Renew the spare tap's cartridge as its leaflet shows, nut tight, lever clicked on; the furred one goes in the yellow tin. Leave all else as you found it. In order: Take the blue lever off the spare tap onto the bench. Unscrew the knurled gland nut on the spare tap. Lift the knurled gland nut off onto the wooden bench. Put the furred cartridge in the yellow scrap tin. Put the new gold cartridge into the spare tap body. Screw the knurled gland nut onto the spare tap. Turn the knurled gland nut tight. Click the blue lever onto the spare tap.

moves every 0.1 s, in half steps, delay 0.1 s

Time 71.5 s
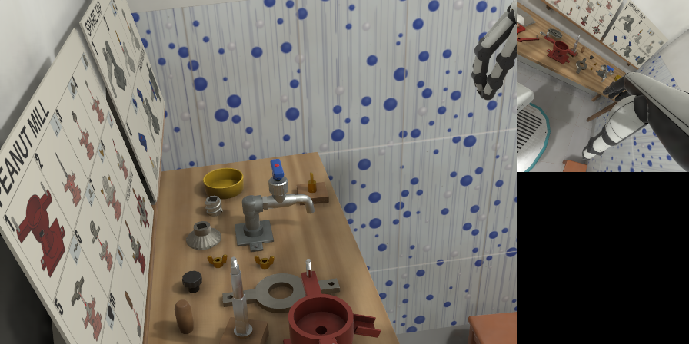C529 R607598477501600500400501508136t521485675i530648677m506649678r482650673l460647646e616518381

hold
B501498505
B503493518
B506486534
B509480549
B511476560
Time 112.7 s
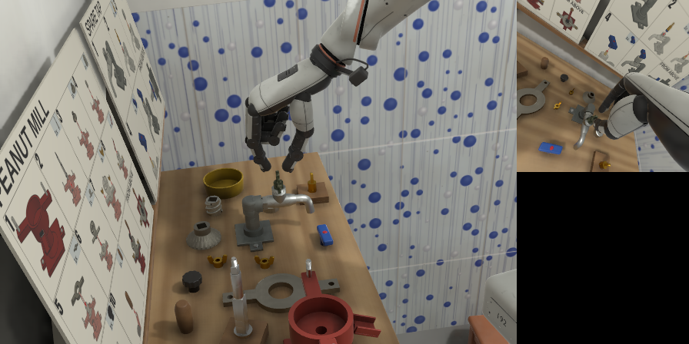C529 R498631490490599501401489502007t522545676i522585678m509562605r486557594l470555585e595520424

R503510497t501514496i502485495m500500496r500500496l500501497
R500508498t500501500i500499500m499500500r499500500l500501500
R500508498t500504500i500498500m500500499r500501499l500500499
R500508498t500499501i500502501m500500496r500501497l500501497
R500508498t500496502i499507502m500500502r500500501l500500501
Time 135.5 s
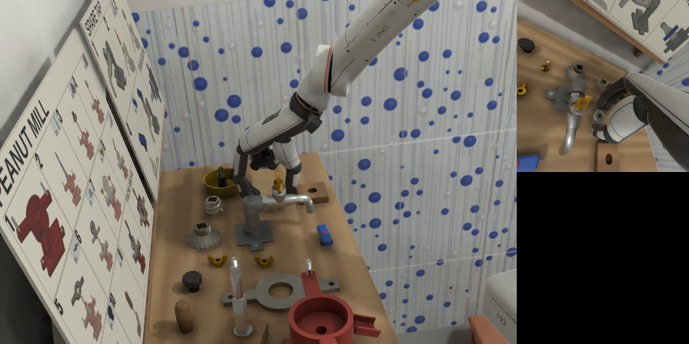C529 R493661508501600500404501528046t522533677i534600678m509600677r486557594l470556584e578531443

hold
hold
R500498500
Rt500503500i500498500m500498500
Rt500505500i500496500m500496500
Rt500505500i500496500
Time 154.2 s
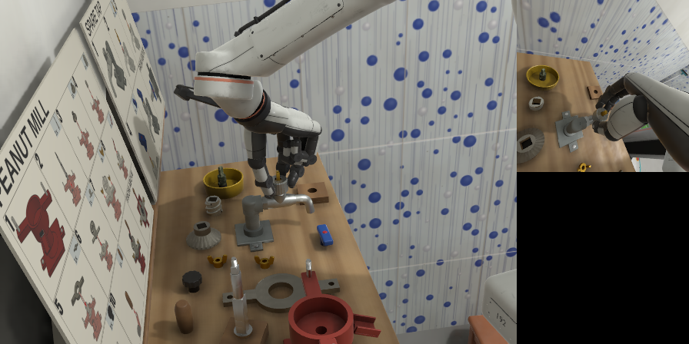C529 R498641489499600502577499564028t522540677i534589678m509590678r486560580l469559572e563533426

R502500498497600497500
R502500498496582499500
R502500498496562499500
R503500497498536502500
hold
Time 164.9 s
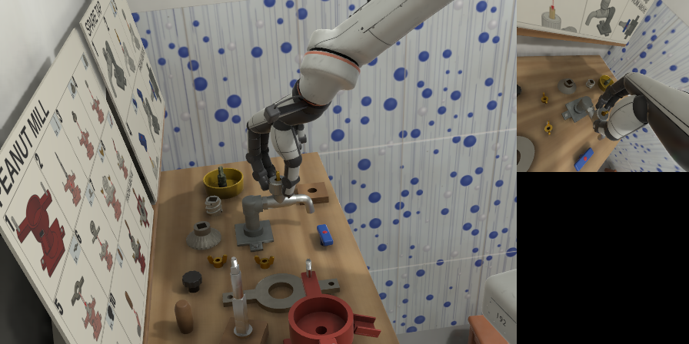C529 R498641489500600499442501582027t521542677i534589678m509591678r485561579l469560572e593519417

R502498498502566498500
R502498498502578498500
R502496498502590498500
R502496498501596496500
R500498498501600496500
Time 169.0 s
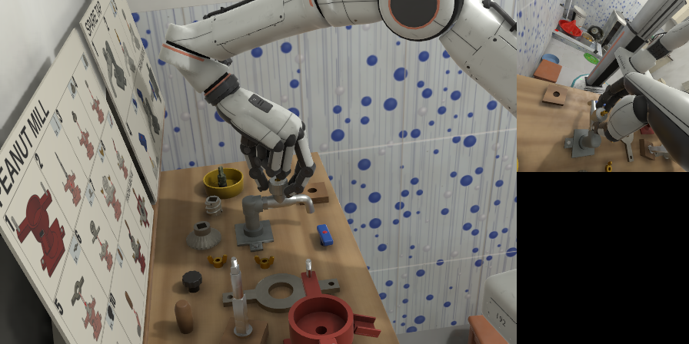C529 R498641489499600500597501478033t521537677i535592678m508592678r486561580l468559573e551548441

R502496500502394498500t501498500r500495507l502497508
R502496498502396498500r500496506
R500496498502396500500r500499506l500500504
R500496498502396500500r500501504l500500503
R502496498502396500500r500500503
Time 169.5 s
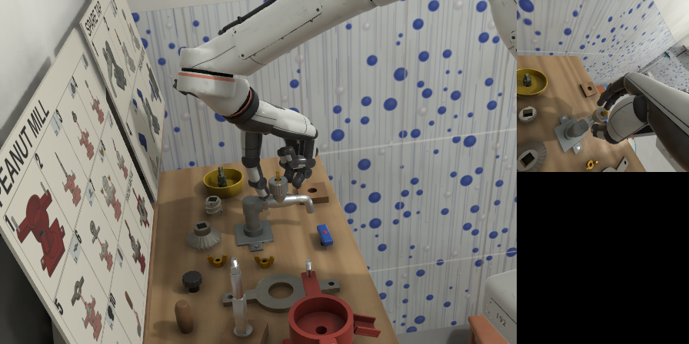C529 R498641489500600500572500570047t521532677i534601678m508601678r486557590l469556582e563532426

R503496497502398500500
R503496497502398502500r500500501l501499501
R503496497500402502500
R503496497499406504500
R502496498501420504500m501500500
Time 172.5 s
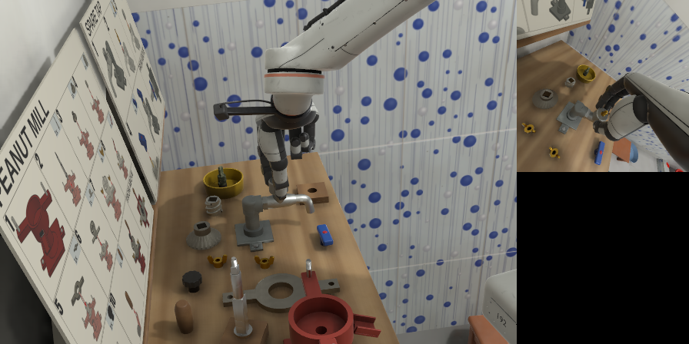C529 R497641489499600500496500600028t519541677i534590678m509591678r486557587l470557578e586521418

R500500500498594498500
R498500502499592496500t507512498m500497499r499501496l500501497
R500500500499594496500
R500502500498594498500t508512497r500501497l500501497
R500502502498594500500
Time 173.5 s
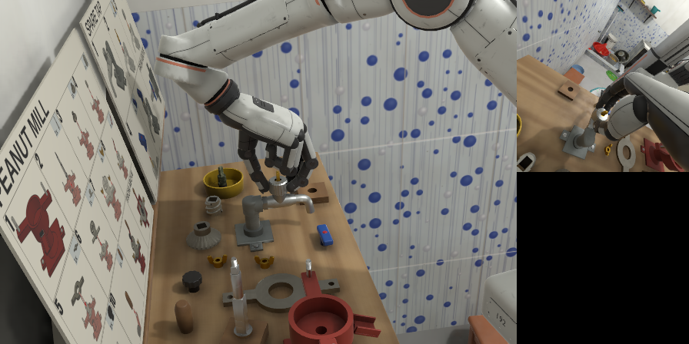C529 R498641489501600502600499503027t520541676i534589678m509591678r486560579l469559572e552544436

hold
R502500498500520502500
R502500498500542502500t507521495i498491497m499490496r499500501l501500501
R502500498498566500500t508533489i497485495m499484494r499500502l501499502
R502502498498580500500t510540485i497481493m499480491r500501501l500500501
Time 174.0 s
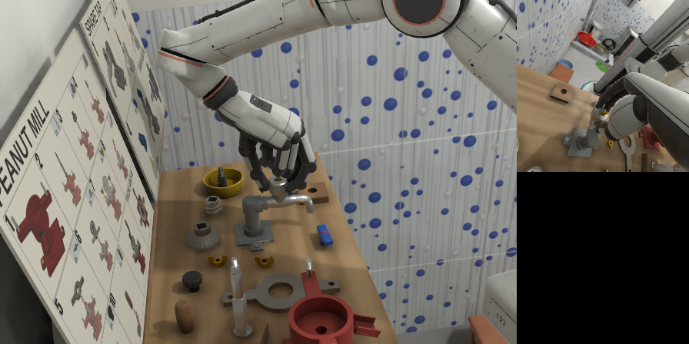C529 R498641489501600502598499481027t518542676i534589678m509591678r486560580l469559573e550547439

R502500498500574502500t512540485i497481493r500501499
R504500501500554502500t514540485l500501499
R502500498498530502500t517539486
Rt519540485m498480492
hold
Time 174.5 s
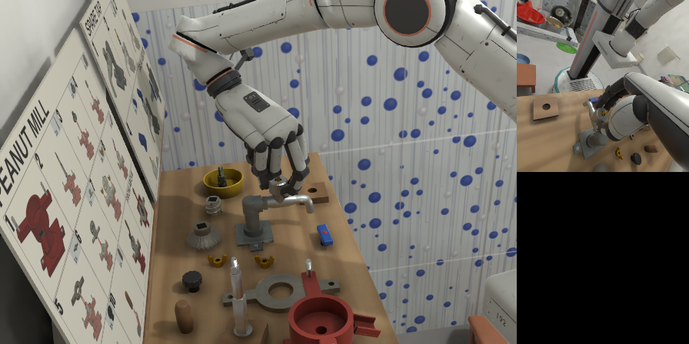C529 R498641489502600501578499437024t514543676i535587677m510590678r486561580l469560573e550553447

hold
Rt509521494i498491497m499490496
R503498497500502502500t499500500i500499500m501500500
Rt499499500i500501500m501501500
R500498498t500499500i500502500m501502500
Rt501499500i500502500m500502500
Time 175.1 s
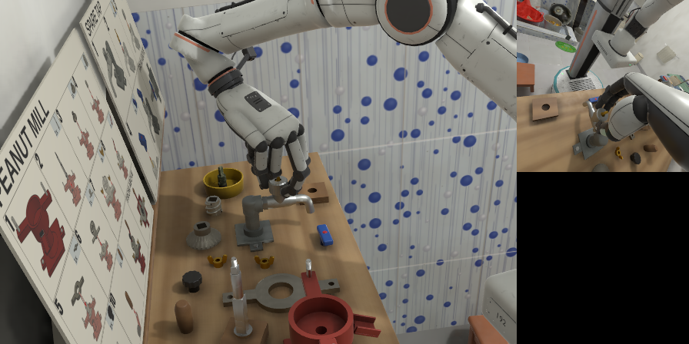C529 R498641489501600501578500437028t514540676i535589678m510591678r486561580l469560573e551553447

Rt501498500i500502500m500502500
Rt503493500i499508500m499507500r500499502l501497503
Rt504494500i499510500m499506500r501495505l500498504
Rt504497500i499506500m499503500r500497509l501497508
Rt503500500r500499506l501499505
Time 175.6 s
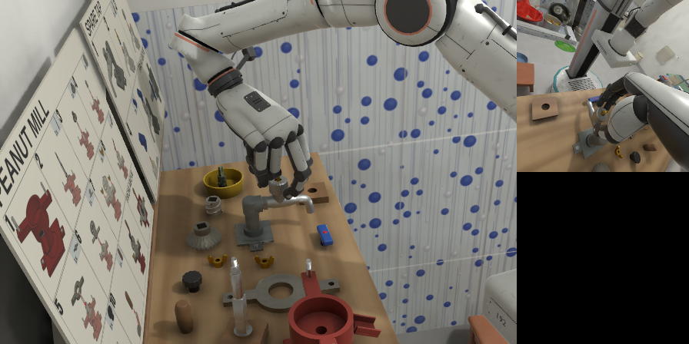C529 R498641489501600501577500437043t518534676i534599678m509599678r486557584l469557576e550553448

Rr500499504
Rr500500503l501500502
R502486498t501500501r500500503l500500502
R502468498r500500503l500500502
R503448497500498500500t501500500r500500503l500500502
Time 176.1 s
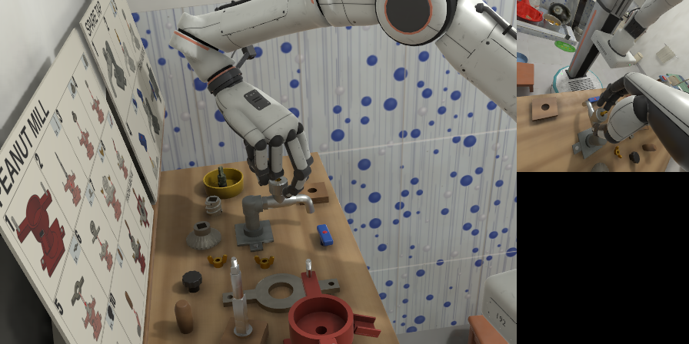C529 R498639489501600500577500437043t521535677i534599678m509598678r486557591l469556582e551553448

R505438495500496500500
R515448487500482500500l501499502
R533472472500460500500
R546504459500442498500
R551528454500436498500
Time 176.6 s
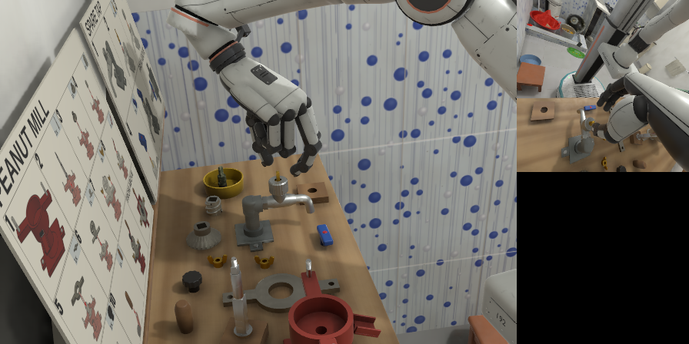C529 R502628486500600501589501454042t521535677i534599678m509598678r486557594l470555585e555545442

R551544454500436498500
R553550454500436498500
R545556461500446498500
R533562470498462498500
R518556483498478498500
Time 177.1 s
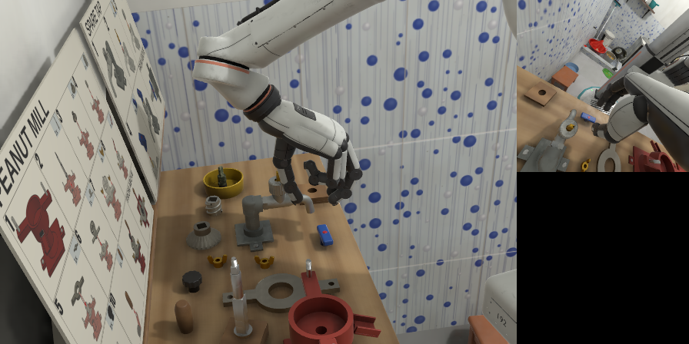C529 R515644474500600501599500510042t521535677i534599678m509598678r486557594l470555585e566531427

R508542491
R505524497
R502510498
R502500500500500500500
hold
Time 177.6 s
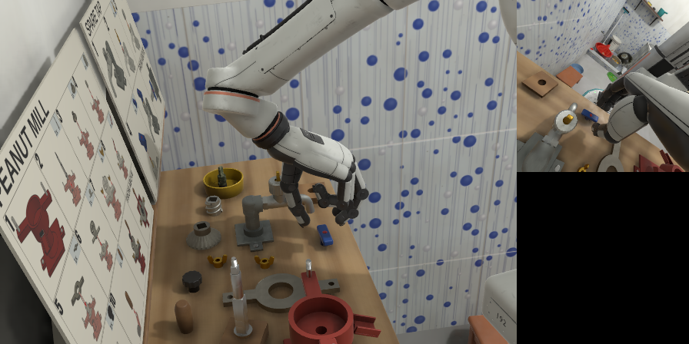C529 R516650473500600500599500514042t521535677i534599678m509598678r486557594l470555585e564532427

hold
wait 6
R505514507502496500500t500502500m500497500
R507530514502492500500t500504500i500497501m500496500
R507540514500492500500
R504540509500494500500t500499500i499500500m500499500
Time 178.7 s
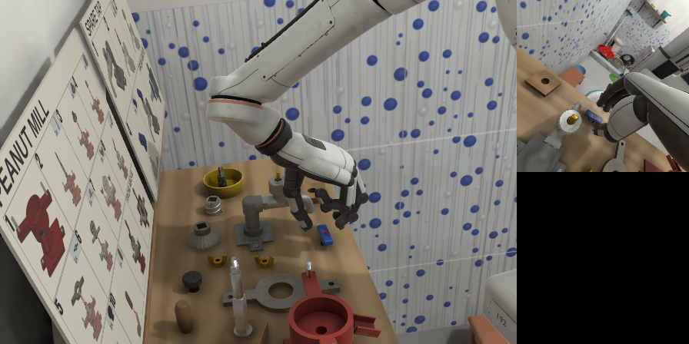C529 R517654475500600501598499518037t521537677i534597678m509595678r486557594l470555585e563533427

R503538503t500506499i499497499m500497499r500501498l500500499
R502530498t500501500i500498500m501500500r500501500l500501500
R502516498t500505499i500496499m500497499r500500499l500500499
Rt500498500i500499500m500501500r500500501l500500501
hold
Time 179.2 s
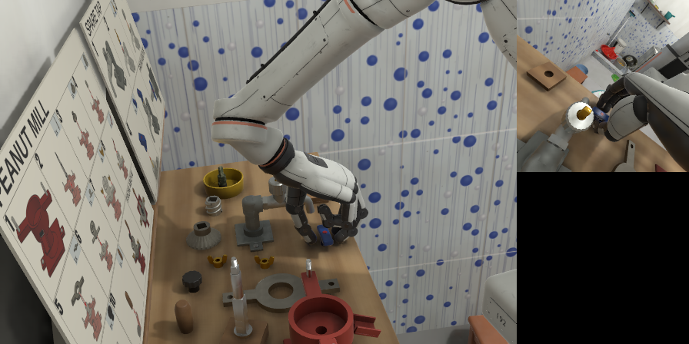C529 R517663476501600501598499519030t521541676i533593677m509592677r486557593l470555584e560536429

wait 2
Rt500501500i500498500m500498500
Rt500503500i500496500m500496500
Ri500496500m500496500
Rt500503500i500496500m500496500
Ri500496500m500496500
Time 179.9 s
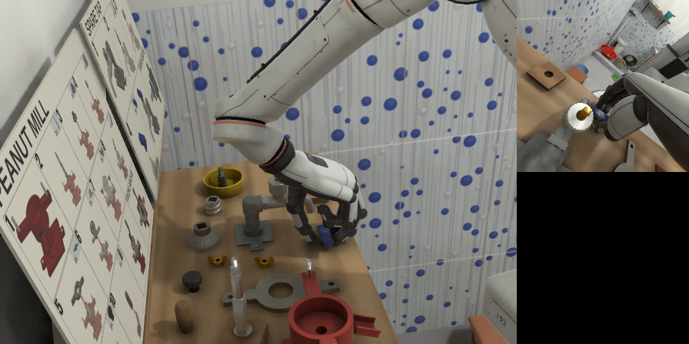C529 R517662476500600501598499519027t521542676i533590678m509590678r486557594l470555585e560535429

Rt500503500i500496500m500496500
Ri500496500m500496500
Rt500503500i500495500m500496500
Rt500503500i500495500m500496500
Rt500498500i500495500m500495500
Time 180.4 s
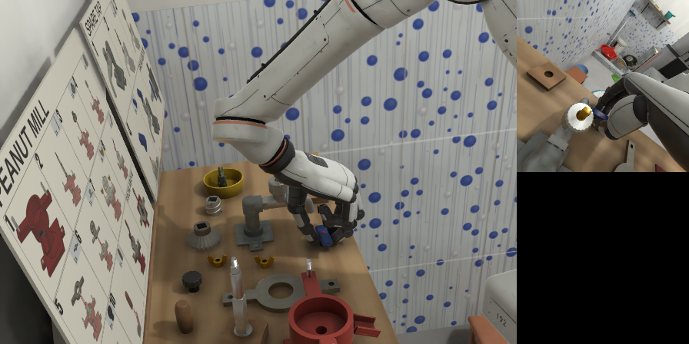C529 R517662476500600501598499519017t522545676i534583678m509583678r486557594l470555585e560535429

Rt500505499i500497499m500498499r500500499l500500499
Rt502521494i498491497m499492496r500500496l501501497
Rt504536487i497486494m499487493l501501496
Rt504538485i497483493m499484492r500500496l501501496
R500496498t504537485i497481492m499482491r499500496l501501496
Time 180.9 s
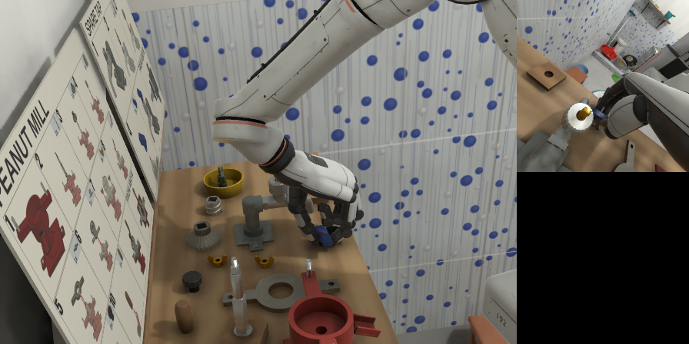C529 R517662476500600501598499519013t522547676i533581678m509582677r486557590l470556582e560535429

R500480498r499500496
R500460500r500501496l500501497
R500440502r500501496l500501497
R495428505500502500500
R481422514500506500500r500501496l500501497
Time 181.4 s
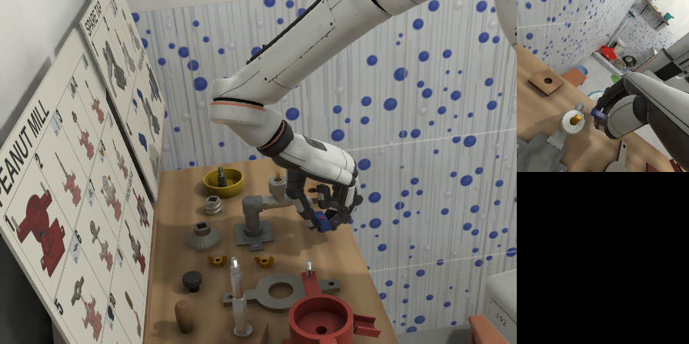C529 R517652477500600501598500519012t522547676i535581678m509582677r486558584l470558576e563533428

R464422523500508500500
R453426531500508500500l500501497
R448434534500510500500t505537485r499502498
R447438536500512500500
R450442534500510500500
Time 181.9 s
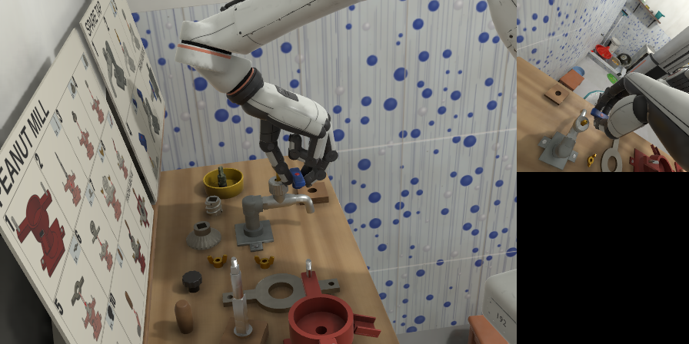C529 R506632484500600501599500511012t522547676i535581678m509582677r486560580l469560572e562534430

R462468527500508500500
R476496517
R488506508502502500500
hold
hold
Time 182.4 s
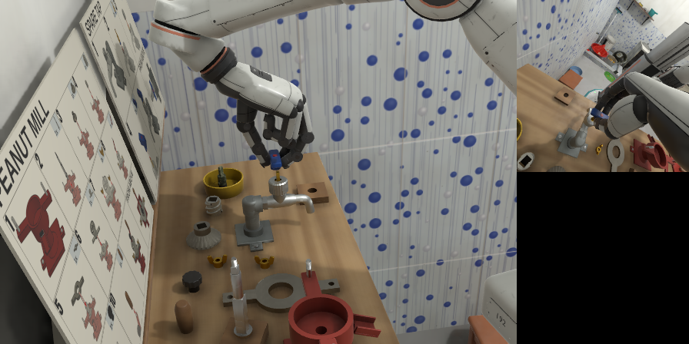C529 R498627489501600501600499506012t522547676i535581678m509582677r486560580l469560572e555541435

hold
R504502501
R506506501500498502500
R506510501
R504508499
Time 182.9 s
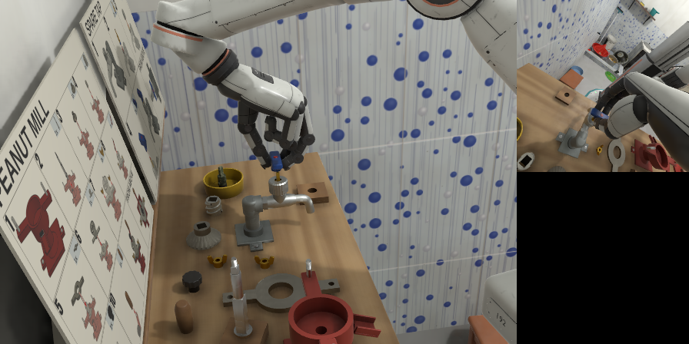C529 R498629489500600501600500506012t522547676i535581678m509582677r486560580l469560572e555541434

R502510498
R502510498
hold
hold
hold
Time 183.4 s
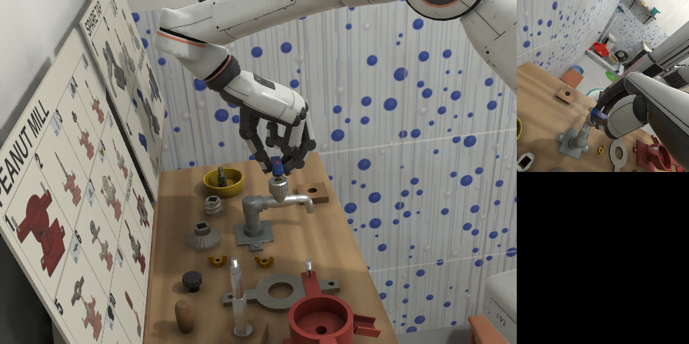C529 R499631489500600501600500506012t522548676i535581678m509582677r486560580l469560572e555541435

R500504498
R500510498
R502514498
R502512500
R502516500
R500522500
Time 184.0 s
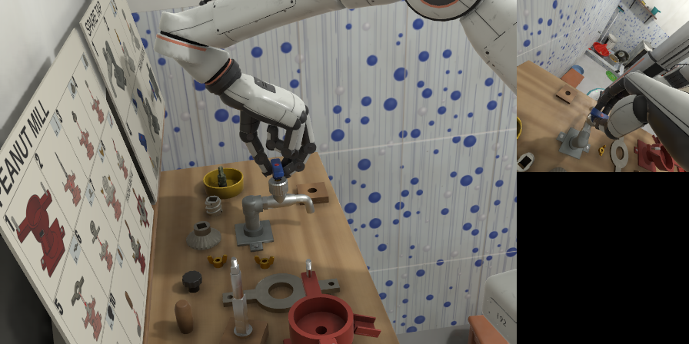C529 R499632489499600501600500507012t522547676i535581678m509581677r486560580l469560572e555541435

hold
hold
R500512500
R500504500
R500496500
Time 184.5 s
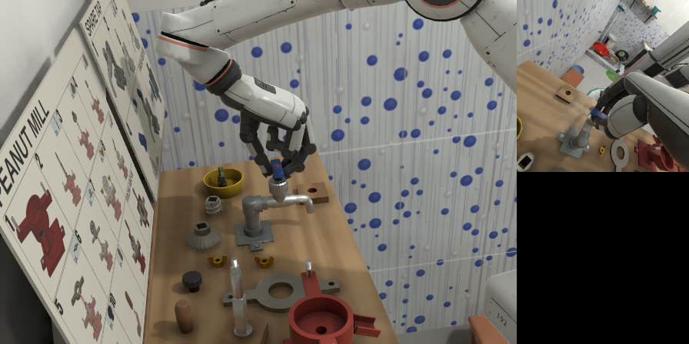C529 R499633489499600501600501506012t521547676i535581678m509581677r486560580l469560572e555541435

R502490500
R502490500
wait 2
R502494500t502520494i498491497m499491496
R502496500t500499500i500499500m500499500
Ri500501500m500501500
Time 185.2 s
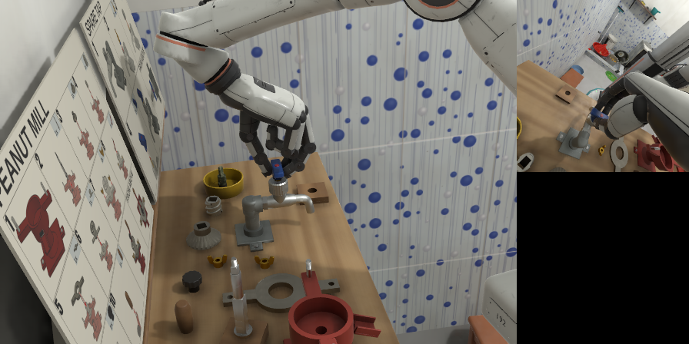C529 R499632489500600501600500506013t521547676i535581678m509582678r486560580l469560572e555542435

R500494498t500499500i500501500m500501500
R500476498t500499499i500502499m500502499
R500454498500498500500t500498499i500502499m500502499
R507434497500488500500t500493500i500511499m500510499r500500504l501497503
R517428497500474500500t500488501i499515501m500515501r500498505l500498504
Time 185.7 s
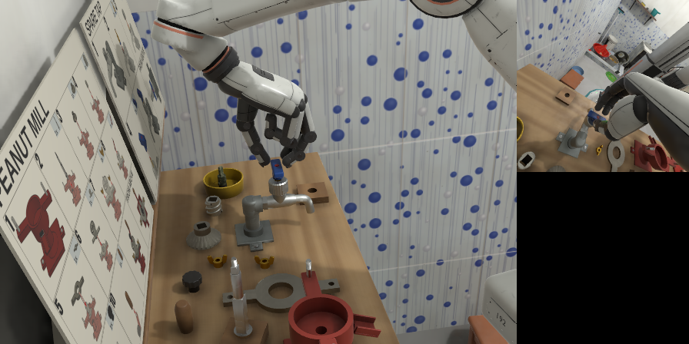C529 R498626489500600501600500508020t521543675i535585677m509586677r486560580l469559572e556540434

R528436496500458500500t500484501i499518501m500517501r501496506l501497508
R536454495500446498500t500483501i499517501m500516501r500498508l500499505
R542462495502440498500t500483500i500517500m500516500l501500503
R542464495502442498500t500483500i500517500m500517500r500501505l501500502
R534470495500452498500t500489500r500500503l501500502
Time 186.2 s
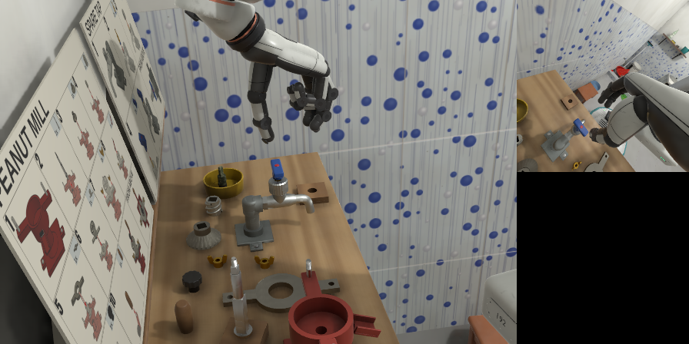C529 R506611489499600501586500552073t521519677i534613678m509613678r486557591l469556580e571528425

R523480497500464498500r500500503l500500502
R513490497502480500500l500500502
Rl500500502
R502498500
Rl501499501
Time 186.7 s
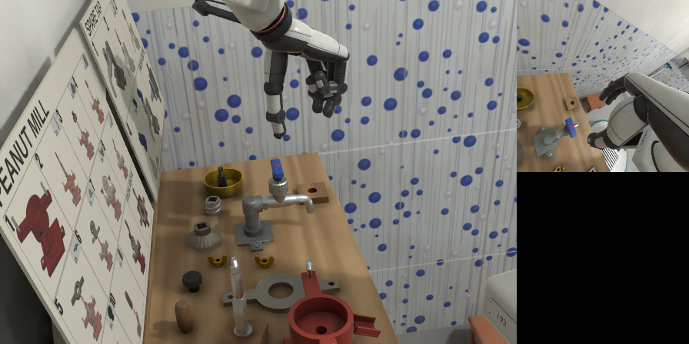C529 R511608488499600501572500570090t521510677i534622678m509621678r486557594l469556584e583522419

hold
hold
hold
hold
hold
